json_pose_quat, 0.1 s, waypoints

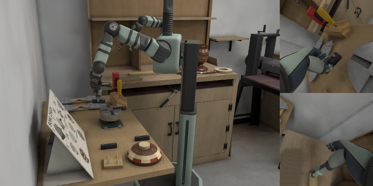R 416 -343 326, 0 -2 -100, 99 -17 1, 81, tips 13 -10 103, 18 89 104, 3 90 105, -11 90 102. L 426 286 122, 6 2 -100, -28 96 0, 11, tips 13 -28 104, 20 -52 105, 4 -52 105, -8 -36 47. Base. Camera -97 1672 654, 18 -93 -32, -98 -19 1
{"right": {"position": [0.416, -0.343, 0.326], "rotation": [0.007, 0.764, 0.645, -0.003], "gripper": 0.081, "thumb": [0.013, -0.010, 0.103], "index": [0.018, 0.089, 0.104], "middle": [0.003, 0.090, 0.105], "ring": [-0.011, 0.090, 0.102]}, "left": {"position": [0.426, 0.286, 0.122], "rotation": [0.031, -0.143, 0.989, 0.004], "gripper": 0.011, "thumb": [0.013, -0.028, 0.104], "index": [0.020, -0.052, 0.105], "middle": [0.004, -0.052, 0.105], "ring": [-0.008, -0.036, 0.047]}, "base": [0.000, 0.000, 0.000]}

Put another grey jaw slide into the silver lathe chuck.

{"right": {"rotation": [0.007, 0.763, 0.646, -0.002]}, "left": {"position": [0.421, 0.269, 0.120], "rotation": [0.031, -0.002, 1.000, -0.002], "gripper": 0.000, "thumb": [0.015, -0.044, 0.099], "index": [0.019, -0.044, 0.102], "middle": [0.004, -0.043, 0.101], "ring": [-0.008, -0.035, 0.048]}, "base": [0.000, 0.001, 0.000]}
